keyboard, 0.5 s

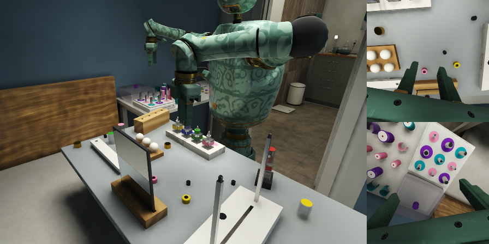R -190 220 1413, 1 100 0, -12 0 -99, 110. L 10 272 635, 0 100 0, 43 0 -90, 36. Base. Camera 1275, 1 41 91, 100 -2 0

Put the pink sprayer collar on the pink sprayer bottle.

L> a29 f6 s17 z7
